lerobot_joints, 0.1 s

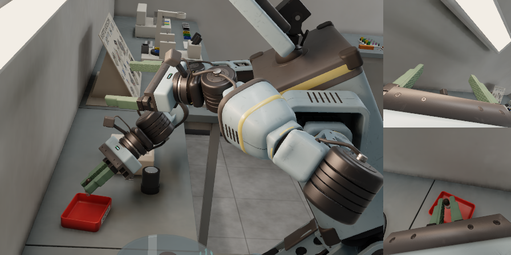R joints 119 -15 -95 70 -137 58 68, 579 254 86, 65 43 -62, 55 -83 1, 14. L joints 26 98 30 139 48 -39 -93, 501 288 355, 94 -31 -13, -24 -90 36, 110. Torso joints 348. Camera 336 1323 698, 2 -92 -38, -99 -6 9
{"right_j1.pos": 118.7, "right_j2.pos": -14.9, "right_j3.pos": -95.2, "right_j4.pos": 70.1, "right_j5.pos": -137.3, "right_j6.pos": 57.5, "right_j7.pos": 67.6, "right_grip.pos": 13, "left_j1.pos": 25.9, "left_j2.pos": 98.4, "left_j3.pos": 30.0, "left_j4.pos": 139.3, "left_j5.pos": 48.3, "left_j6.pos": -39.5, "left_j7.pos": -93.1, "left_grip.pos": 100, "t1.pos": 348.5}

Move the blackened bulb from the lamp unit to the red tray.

{"right_j1.pos": 117.9, "right_j2.pos": -14.9, "right_j3.pos": -95.7, "right_j4.pos": 69.9, "right_j5.pos": -138.2, "right_j6.pos": 57.1, "right_j7.pos": 67.9, "right_grip.pos": 0, "left_j1.pos": 25.9, "left_j2.pos": 98.4, "left_j3.pos": 30.0, "left_j4.pos": 139.3, "left_j5.pos": 48.2, "left_j6.pos": -39.5, "left_j7.pos": -93.1, "left_grip.pos": 100, "t1.pos": 348.5}
